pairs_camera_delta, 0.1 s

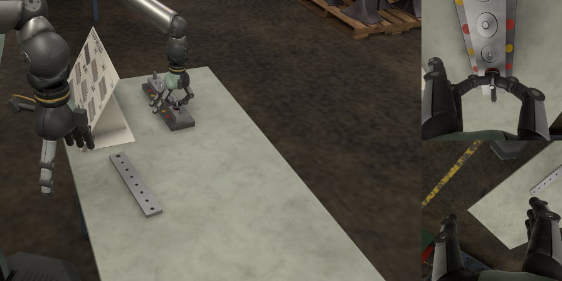R -285 44 896, -6 80 60, 19 -58 79, 126, tips 0 -75 145, 23 74 147, 0 74 147, -23 74 147. L -127 -131 1725, -6 80 60, 96 -12 25, 3, tips 0 12 129, 23 -90 139, 0 -8 130, -23 -87 141. Base. Camera 1008, 6 -80 -60

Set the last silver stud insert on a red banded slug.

R: position x=+0 y=+0 z=+0 rotation rx=+0.1 ry=+0.0 rz=+0.0 | L: position x=-1 y=+2 z=+3 grip=-3 thumb thumb_x=+0 thumb_y=-3 thumb_z=-1 index index_x=+0 index_y=-2 index_z=-2 middle middle_x=+0 middle_y=+4 middle_z=-3 ring ring_x=+0 ring_y=-4 ring_z=-3 | base forward=+0 left=+0 turn_left=+0.0
